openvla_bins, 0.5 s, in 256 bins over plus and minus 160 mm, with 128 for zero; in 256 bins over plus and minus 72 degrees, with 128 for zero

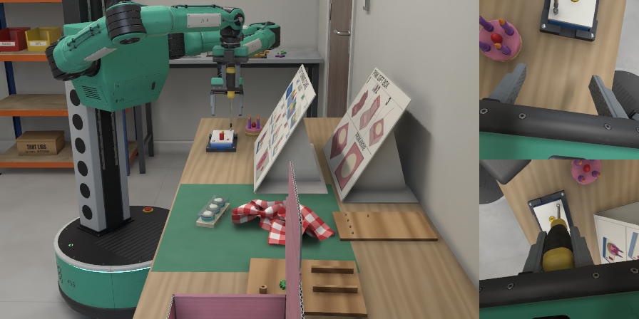R -28 -251 1872, 1 95 33, 99 4 -14, 29. L -45 -167 2006, -1 98 -18, -100 0 3, 85. Base. Camera 582, -1 -94 -34

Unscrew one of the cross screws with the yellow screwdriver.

128 129 126 129 222 161 2 128 128 128 128 128 128 196 128 128 128
